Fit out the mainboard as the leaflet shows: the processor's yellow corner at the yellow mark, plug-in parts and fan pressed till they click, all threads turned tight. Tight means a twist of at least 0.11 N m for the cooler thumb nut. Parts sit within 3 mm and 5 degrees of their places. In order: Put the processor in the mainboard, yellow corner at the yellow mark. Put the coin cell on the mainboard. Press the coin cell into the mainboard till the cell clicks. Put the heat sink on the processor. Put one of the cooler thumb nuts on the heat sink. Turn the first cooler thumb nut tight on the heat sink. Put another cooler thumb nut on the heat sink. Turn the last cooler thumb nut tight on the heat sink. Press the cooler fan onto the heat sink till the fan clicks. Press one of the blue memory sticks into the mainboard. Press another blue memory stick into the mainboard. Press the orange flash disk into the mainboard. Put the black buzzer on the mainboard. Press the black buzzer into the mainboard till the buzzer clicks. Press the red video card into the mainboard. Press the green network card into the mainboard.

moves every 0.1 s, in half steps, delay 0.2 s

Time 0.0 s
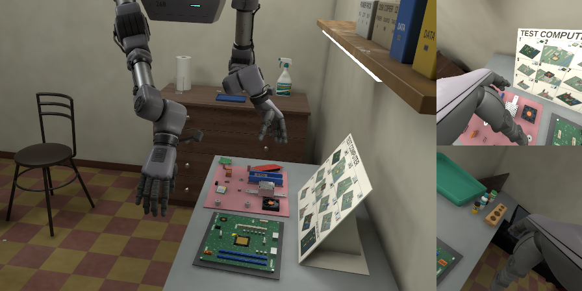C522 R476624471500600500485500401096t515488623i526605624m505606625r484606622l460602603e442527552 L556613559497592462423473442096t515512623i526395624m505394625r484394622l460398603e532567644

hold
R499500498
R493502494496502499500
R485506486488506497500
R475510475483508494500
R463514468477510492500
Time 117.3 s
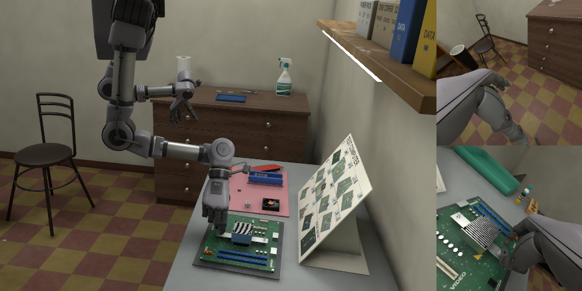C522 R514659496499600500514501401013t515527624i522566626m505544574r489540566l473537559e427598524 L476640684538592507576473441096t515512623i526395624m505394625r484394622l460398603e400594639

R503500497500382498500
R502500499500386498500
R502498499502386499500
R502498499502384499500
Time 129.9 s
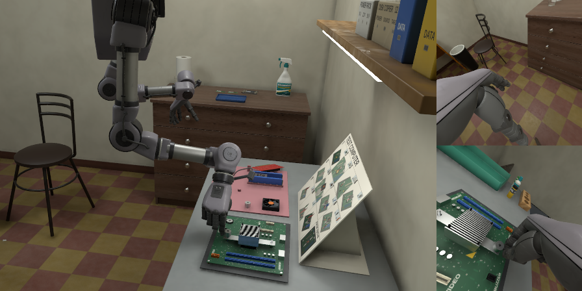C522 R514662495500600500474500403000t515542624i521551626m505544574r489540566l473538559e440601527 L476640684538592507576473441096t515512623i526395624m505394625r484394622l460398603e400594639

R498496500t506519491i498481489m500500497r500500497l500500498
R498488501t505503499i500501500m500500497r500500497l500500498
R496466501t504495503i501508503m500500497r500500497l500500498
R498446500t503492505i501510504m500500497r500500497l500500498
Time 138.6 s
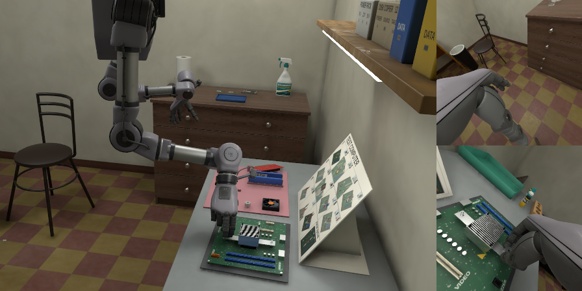C522 R520662494500600500491500400009t519535624i521557625m505560625r488543556l472540551e441601526 L476640684538592507576473441096t515512623i526395624m505394625r484394622l460398603e400594639

R499500506502530500500t497523487i498481491m500486492
R504500507502530500500m500490494
R504498507500526498500t499521487m500490494
R505498505500518498500t500521487i498475489m500490495
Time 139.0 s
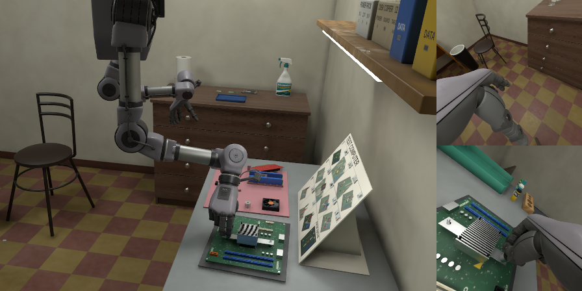C522 R519662493500600500471500404000t521552618i521557626m505550621r488543556l472540551e446601526 L476640684538592507576473441096t515512623i526395624m505394625r484394622l460398603e400594639

Rm500490495
Rt500521487
Rt500522486i498474488m500491494
Ri498473488
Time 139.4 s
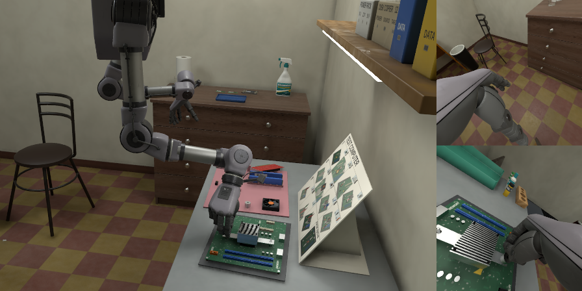C522 R519662493500600500461500408000t520553618i521559626m505547621r488543556l472540551e448601526 L476640683538592507576473441096t515512623i526395624m505394625r484394622l460398603e400594639

Rt501521486m500491495
Ri498474489
Rt500514491i498478492m500495498r500501498l500501498
Rt499507495i499482494m500498499
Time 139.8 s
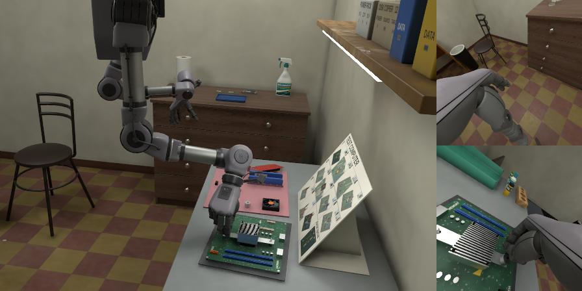C522 R519662493500600500461500408000t519554618i521559627m505546620r488543556l472540551e448601526 L476640684538592507576473441096t515512623i526395624m505394625r484394622l460398603e400594639

Rt498499498i499487496m500502501r500501498
Rt497492502i499492499m500505503r500501498l500501498
Rt497490502i500496499m500507503r500501500l500500501
Rt498500500i499492498m500502501r500499503l500498503
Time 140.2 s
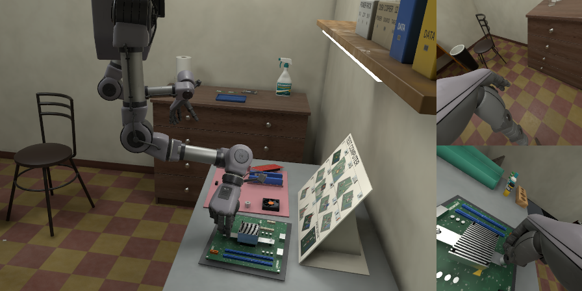C522 R519662494500600500461500408000t518549619i521556627m505548622r488544554l472541548e448601526 L476640684538592507576473441096t515512623i526395624m505394625r484394622l460398603e400594639

Rt500514493i499484493m500493496r500498504l501498504
R500500502t503528484i498477489m500485491r500499503
Rt503528484r500500501
Ri498478489r500501499l500500499
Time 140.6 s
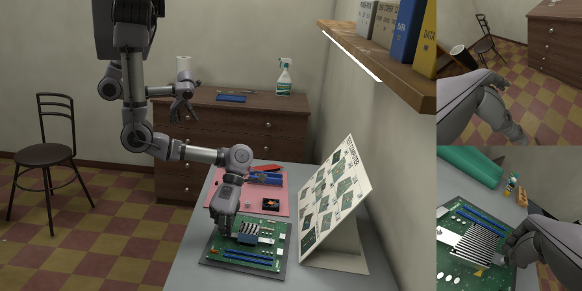C522 R519662494500600500461500408000t516549619i521554626m505548622r488542557l472540552e448601526 L476640684538592507576473441096t515512623i526395624m505394625r484394622l460398603e400594639

Rl500501499
hold
Rt503523485i498479490m500490494r500500499l500501499
R500496500t502516490i499483493m500494496r500501498l500501498
R500492498t501508495i499488496m500497499r500501498
R500476498t499500498i499492498m500501501r500501498l500501498
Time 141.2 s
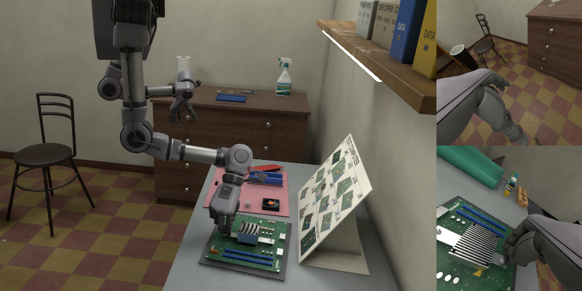C522 R519662494500600500461500408000t516551619i521555626m505548622r488543556l472541551e448601526 L476640684538592507576473441096t515512623i526395624m505394625r484394622l460398603e400594639

R500456498t498492502i500497500m500505503r500501498l500501498
R500460500t498491502i500499500m500506503r500500501l500500501
R500480500t498492502r500499503l500498503
Rm500503501r500498504l501497505
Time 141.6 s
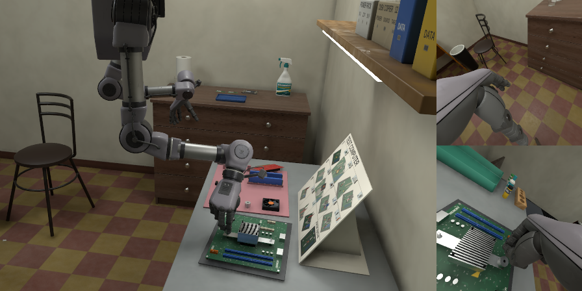C522 R519656493501600500461500408000t516546619i521555627m505549623r488544554l472542548e447601525 L476640684538592507576473441096t515512623i526395624m505394625r484394622l460398603e400594639

Rt499490502m500499501r501497511l501497510
Rt500494502i500499500m500497501
Rt500496502m500497500
Rr500500502l500500502
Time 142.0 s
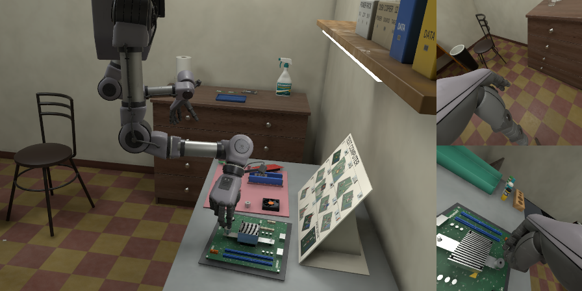C522 R519654494500600500461500408003t514536622i521554627m505553626r489541562l473538556e447601525 L476640684538592507576473441096t515512623i526395624m505394625r484394622l460398603e400594639

Rt501494502i501509502m500495495
Rt501482503i502522503m500488481
Rt500465502i504543500m500489463
Rt500461498i504542496m500496460
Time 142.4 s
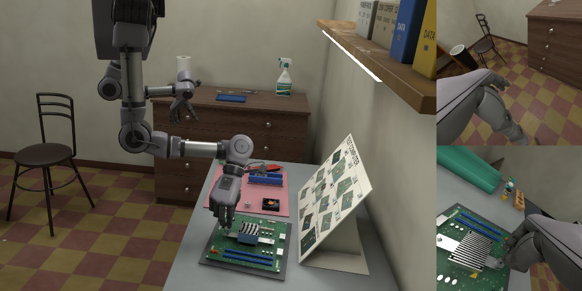C522 R519654493500600500461500408007t514531624i521558628m505548623r489540566l473538560e447601525 L476640684538592507576473441096t515512623i526395624m505394625r484394622l460398603e400594639

Rt500472497m500504470
Rt501485497
Ri501507498
Rm500501498
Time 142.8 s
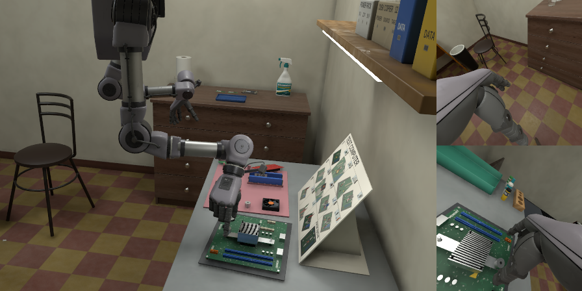C522 R519654494500600500461500408064t515491624i525599626m505542577r489540566l473538560e447601525 L476640684538592507576473441096t515512623i526395624m505394625r484394622l460398603e400594639

Rm500501499
R501498502498496500500t500508502i500497501
R503494511495484495500t500512502i499492501
R506490524490466489500t500514501i499489501
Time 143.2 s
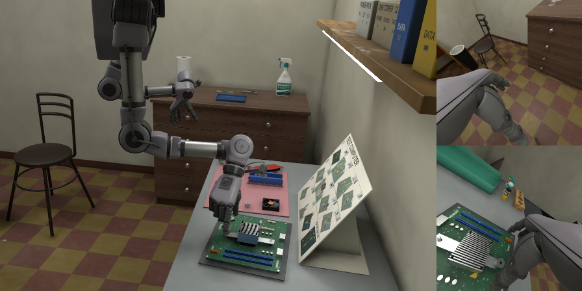C522 R519654493500600500461500408071t515488623i526605625m505543574r489540566l473538560e447601525 L476640684538592507576473441096t515512623i526395624m505394625r484394622l460398603e400594639

R509486537486446482500t500512500i499490500
R513482547483432479500t500509499i499491499
R514480549481426477500t499509500i499490500
R517482548480426481500t500510500i499490500
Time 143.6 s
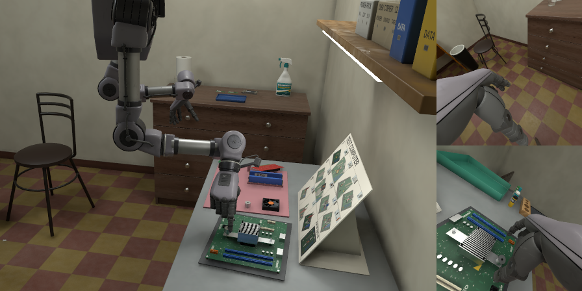C522 R521652499510599494489495401049t515504625i525592626m505544574r489540566l473538560e435600533 L476640684538592507576473441096t515512623i526395624m505394625r484394622l460398603e400594639

R519486548482424483500t500511500i499490500
R520490550482422489500t500510500i499489500
R520494550483420494500t500508500i499489500
R520496550482420498500t500507500i500495500
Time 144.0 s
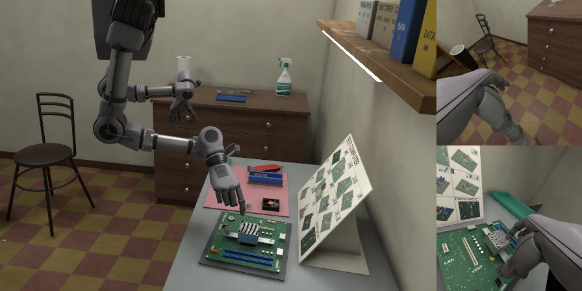C522 R526649509526596490538481410030t515516624i523579626m505544574r489540566l473538560e421597538 L476640684538592507576473441096t515512623i526395624m505394625r484394622l460398603e400594639

R520498550484420500500t500501500i500495500
R522500551483422502500t500502500
R523502549485424502500t500506499i499491498m500500499l500500499
R522502545486428505500t500501500i500499500m500500501l500499500
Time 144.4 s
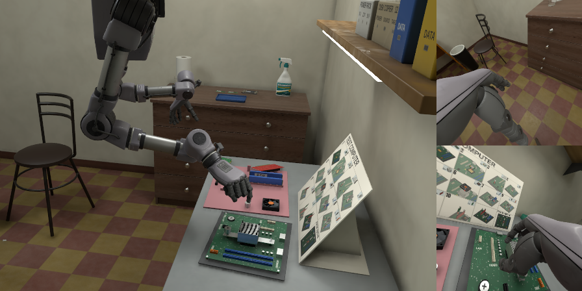C522 R530648519530595494580471448020t515522624i523570626m505544574r489540566l473538560e416595536 L476640684538592507576473441096t515512623i526395624m505394625r484394622l460398603e400594639

R523502541488430507500t500501500m500500501
R522504543489432512500
R524508545489428518500
R525510550488424522500m500500499l500501500
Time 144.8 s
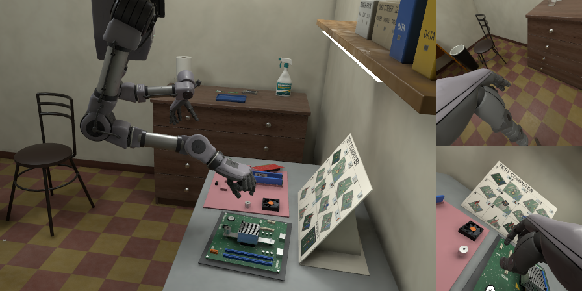C522 R534649528528596499596472495016t515525624i522568626m505543575r489540566l473537560e419597534 L476640684538592507576473441096t515512623i526395624m505394625r484394622l460398603e400594639

R527512548489422526500
R525516548490426531500
R521524538493440527500
R514534526495458519500
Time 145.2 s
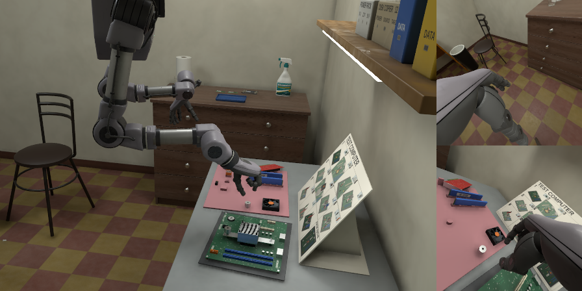C522 R539651538512599501588489546016t515524624i522568626m505544574r489540566l473538560e435600528 L476640684538592507576473441096t515512623i526395624m505394625r484394622l460398603e400594639

R505528514499478512500
hold
hold
R499500498500500500500
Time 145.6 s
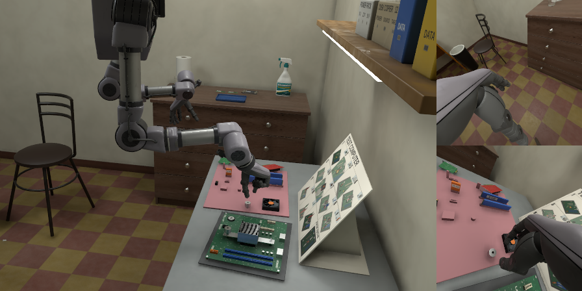C522 R541657543500600500574500567016t515524624i522568626m505544574r489540566l473538560e445601528 L476640684538592507576473441096t515512623i526395624m505394625r484394622l460398603e400594639

R498502500
R495514503
R491526510
R489536512
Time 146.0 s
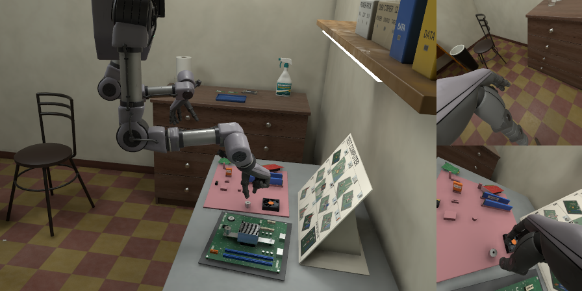C522 R541657543500600500574500567016t515524624i522568626m505544574r489540566l473538560e445601528 L476640684538592507576473441096t515512623i526395624m505394625r484394622l460398603e400594639

R491540512
R495536505
R500526502
R500518500
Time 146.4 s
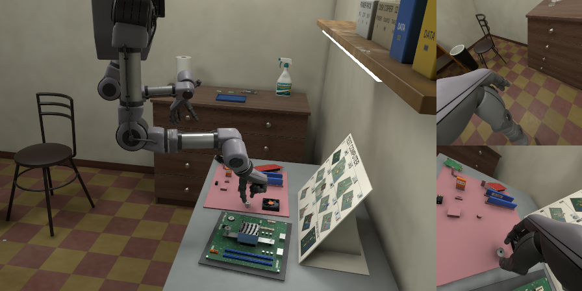C522 R539664545499600500574500567016t515524624i522568626m505544574r489540566l473538560e444601531 L476640684538592507576473441096t515512623i526395624m505394625r484394622l460398603e400594639

R500512500
hold
hold
hold
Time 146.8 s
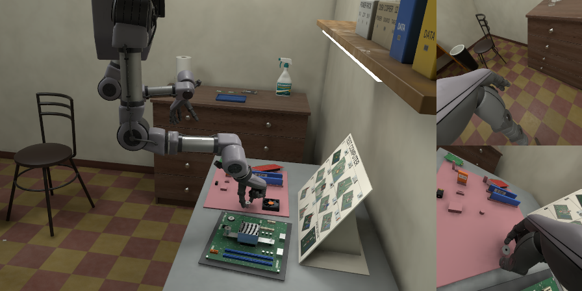C522 R539668545499600500574500567016t515524624i522568626m505544574r489540566l473538560e445601531 L476640684538592507576473441096t515512623i526395624m505394625r484394622l460398603e400594639

hold
Rt500501500i500497500
Rt500505500i500494500
Ri500494500
Rt500505500i500494500
Rt500504500i500493500
